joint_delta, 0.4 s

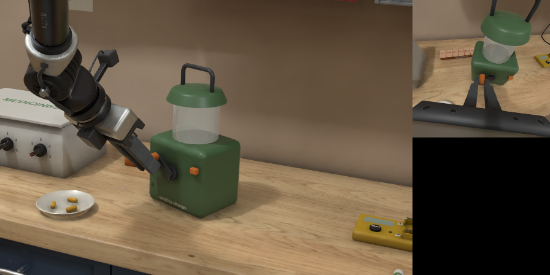R joints 77 36 68 137 53 -36 -67, 506 -164 91, 65 -24 -72, -35 -94 0, 16. Torso joints 160. Camera -443 -626 497, 89 33 -32, 36 -93 4

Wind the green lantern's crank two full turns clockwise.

R590432519491521605462499
